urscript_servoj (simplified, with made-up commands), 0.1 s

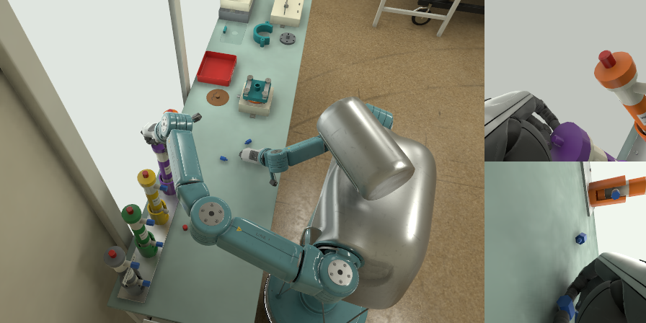R joints 18 32 -44 120 -22 -93 26, 434 -266 0, 7 -61 -79, 99 11 0, 4, tips 18 33 105, 18 60 106, 6 43 72. L joints 108 4 -91 58 70 -68 48, 667 -8 267, 0 0 -100, -98 18 0, 29, tips 15 -17 109, 16 -77 109, 6 -44 63. Torso joints 259. Base. Camera 194 563 1254, 18 -52 -83, -93 -36 3
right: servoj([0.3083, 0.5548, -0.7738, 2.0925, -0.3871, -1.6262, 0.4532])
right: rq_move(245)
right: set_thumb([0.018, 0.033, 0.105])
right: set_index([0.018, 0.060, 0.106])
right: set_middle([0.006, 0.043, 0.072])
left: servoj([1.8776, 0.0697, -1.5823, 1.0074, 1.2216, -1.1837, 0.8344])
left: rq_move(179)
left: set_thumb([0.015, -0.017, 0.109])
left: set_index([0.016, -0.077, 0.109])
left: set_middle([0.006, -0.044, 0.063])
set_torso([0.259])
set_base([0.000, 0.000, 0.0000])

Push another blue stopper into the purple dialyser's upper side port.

right: servoj([0.3328, 0.5569, -0.7860, 2.1117, -0.3716, -1.6526, 0.4427])
right: rq_move(255)
right: set_thumb([0.019, 0.042, 0.102])
right: set_index([0.020, 0.051, 0.103])
right: set_middle([0.006, 0.043, 0.069])
left: servoj([1.8777, 0.0701, -1.5825, 1.0082, 1.2209, -1.1832, 0.8352])
left: rq_move(219)
left: set_thumb([0.016, -0.037, 0.104])
left: set_index([0.019, -0.058, 0.102])
set_base([0.000, 0.000, 0.0005])
